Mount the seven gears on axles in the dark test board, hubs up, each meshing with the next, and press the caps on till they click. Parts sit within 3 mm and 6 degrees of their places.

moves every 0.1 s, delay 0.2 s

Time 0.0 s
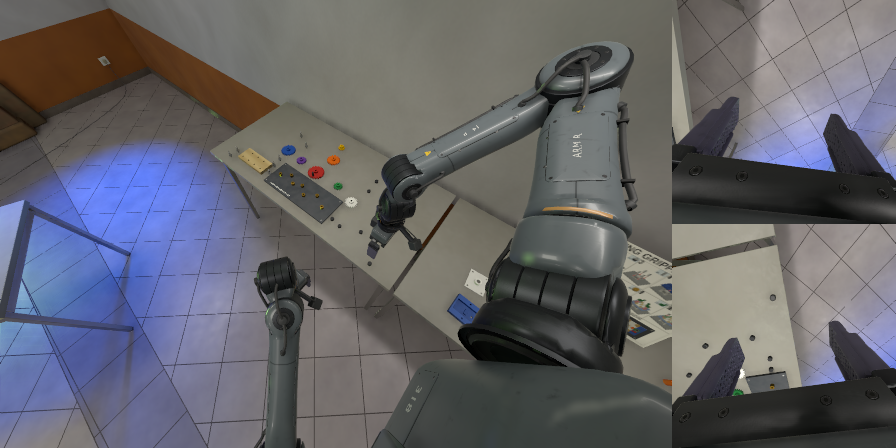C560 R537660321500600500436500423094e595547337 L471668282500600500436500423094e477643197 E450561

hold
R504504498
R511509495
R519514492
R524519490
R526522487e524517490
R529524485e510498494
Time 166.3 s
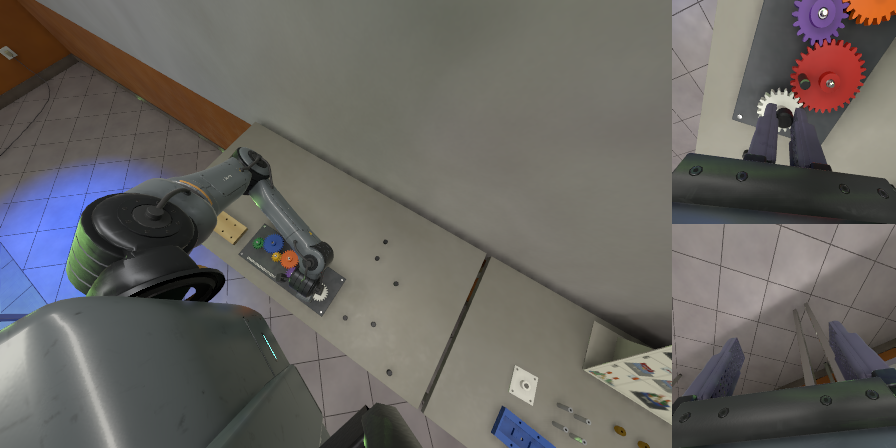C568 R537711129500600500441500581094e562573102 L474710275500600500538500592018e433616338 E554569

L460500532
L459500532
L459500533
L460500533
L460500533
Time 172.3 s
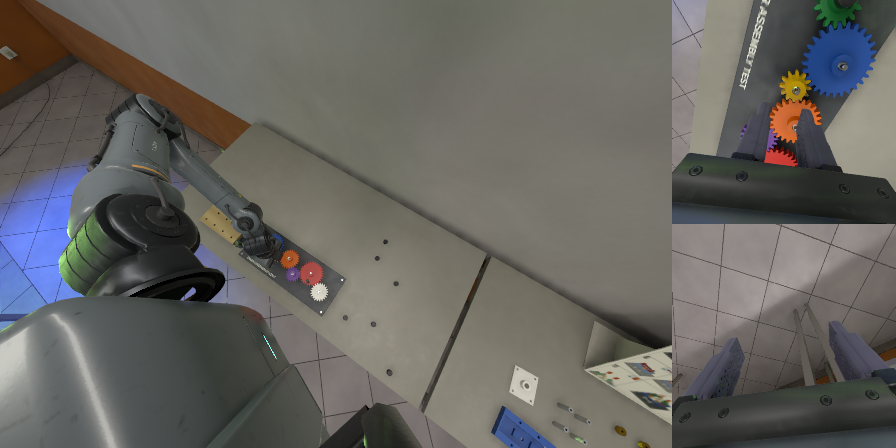C568 R537711129500600500441500581094e562573102 L448711295500600500538500592031e406596342 E554569

L541500467
L541500467
L541500467
L541501467e554536477
L541501466e556530474
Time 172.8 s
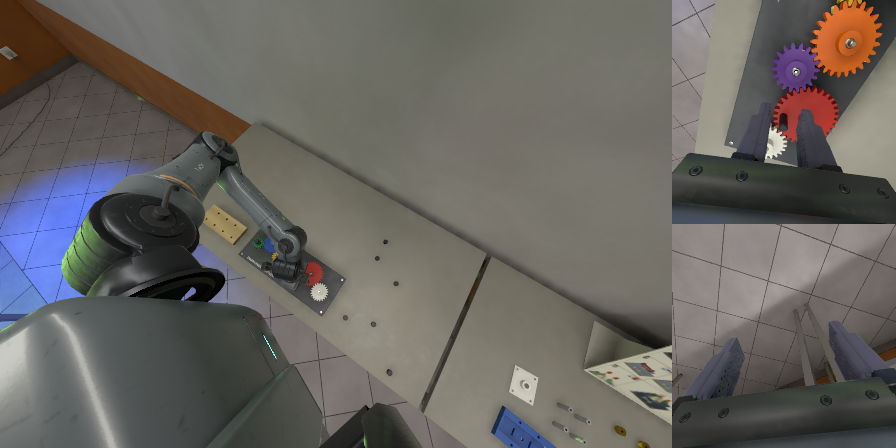C568 R537711129500600500441500581094e562573102 L471711276500600500538500592031e431619335 E554569

L541500467e562519475
L540500466e569507477
L540502467e570497477
L539506468e564492475
L534517473e544497474
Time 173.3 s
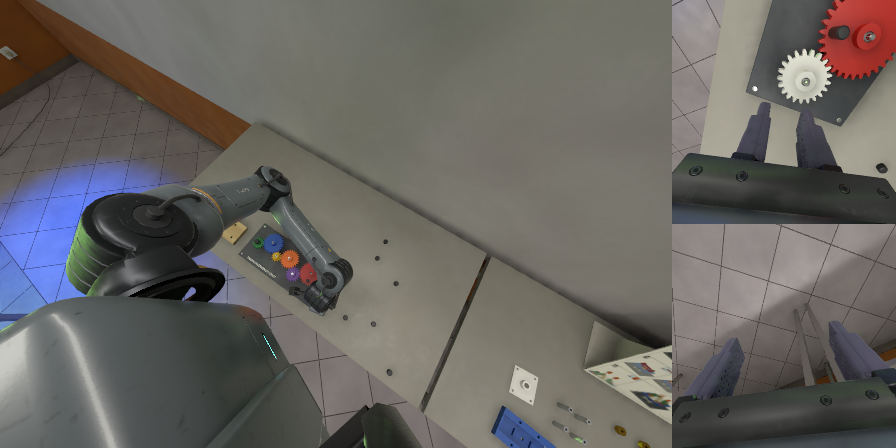C568 R537711129500600500441500581094e562573102 L497711256500600500538500592031e467627322 E554569

L527527479e523506475
L514528488
L505522495e495509491
L500513500e492506497
hold
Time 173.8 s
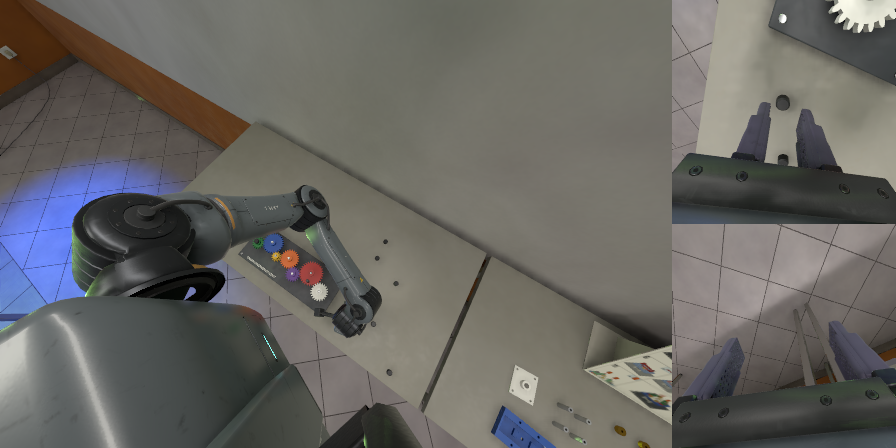C568 R537711129500600500441500581094e562573102 L509722246500600501538500592031e479629310 E554569

hold
L500500500
L500501500
L500507500
L500513500
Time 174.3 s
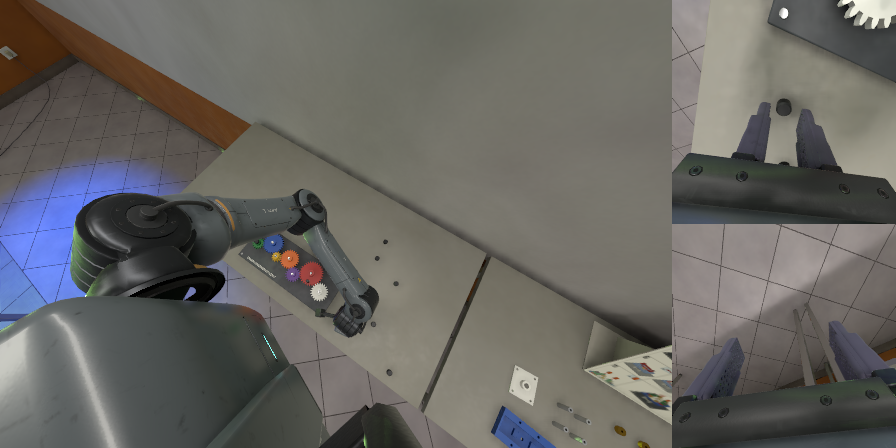C568 R537711129500600500441500581094e562573102 L509725246500600500538500592031e478630310 E554569

L499514500
L500513500
L501508500
hold
hold
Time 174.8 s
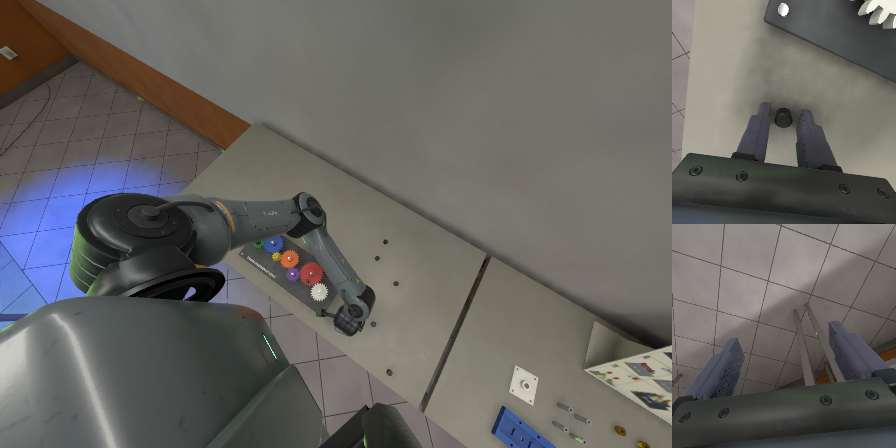C568 R537711129500600500441500581094e562573102 L509731246500600500538500592031e478631309 E554569

L499500500500500500469
hold
L500500500
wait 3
L500499500
L500490500
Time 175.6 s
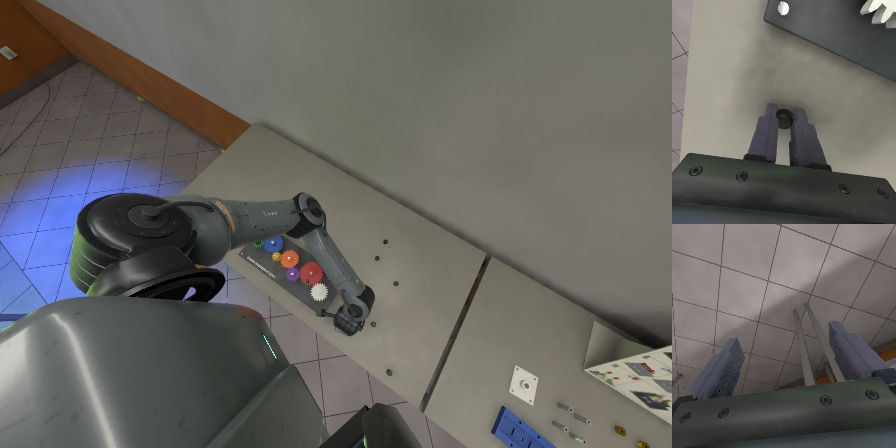C568 R537711129500600500441500581094e562573102 L509731246500600500538500592018e477631309 E554569

L499479501
L495468506
L489460512e497489519
L480464520e496483527
L472474528e491478534
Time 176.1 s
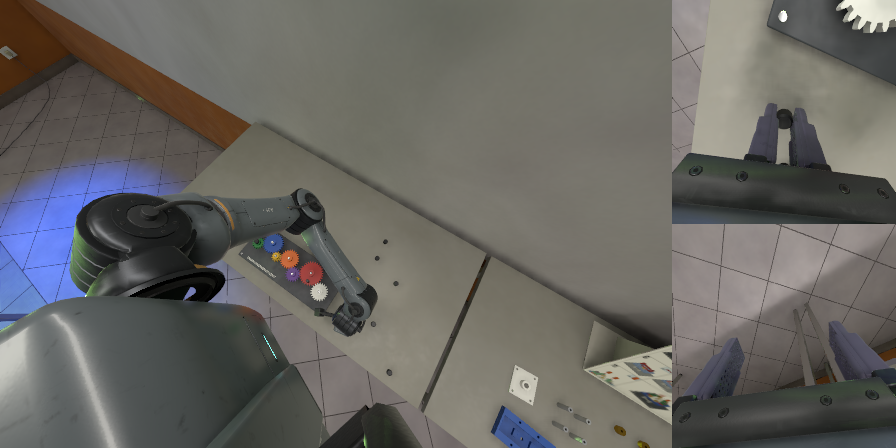C568 R537711129500600500441500581094e562573102 L506717249501600500538500592017e476628315 E554569

L465486534e477480537
L462495537e463484536
L461499537
L462500537
L463500537
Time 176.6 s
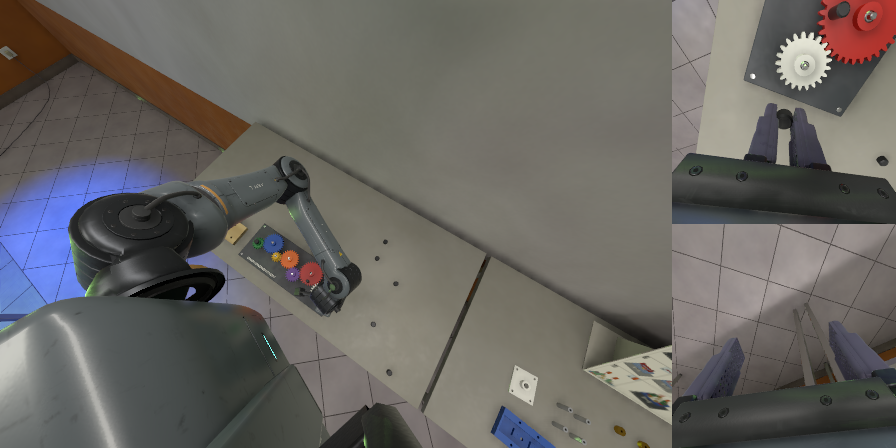C568 R537711129500600500441500581094e562573102 L490710265500600500538500592017e461618334 E554569

L462501537
L462500537
L462500536
L463500537
L463500537
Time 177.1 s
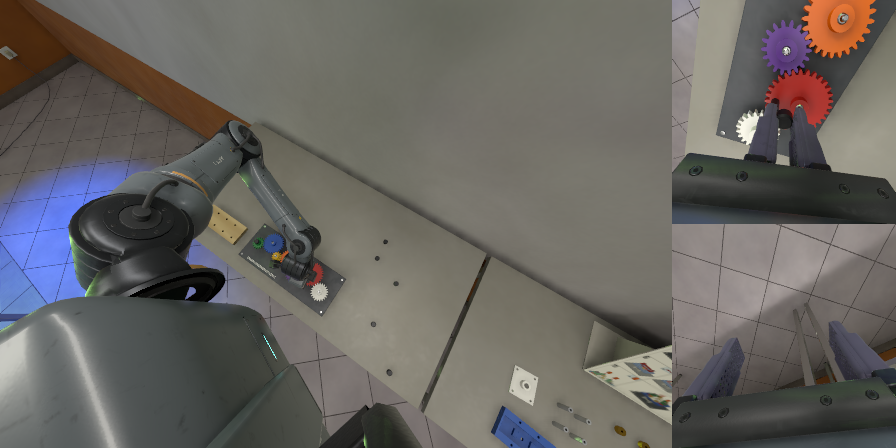C568 R537711129500600500441500581094e562573102 L469710286500600500538500592017e430603346 E554569

L463500537
L462501536
L464501535
L467502533
L475504525
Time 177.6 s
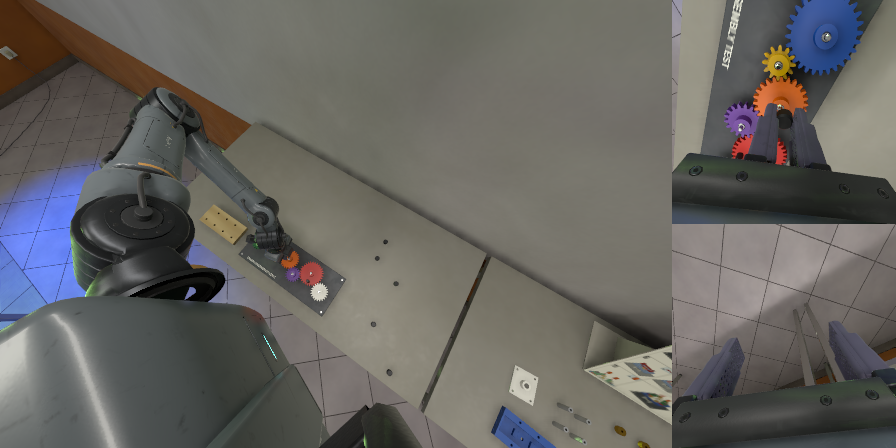C568 R537711129500600500441500581094e562573102 L445710308500600500538500592017e404585345 E554569

L484505516
L493506507
L498506502
L500504500
hold
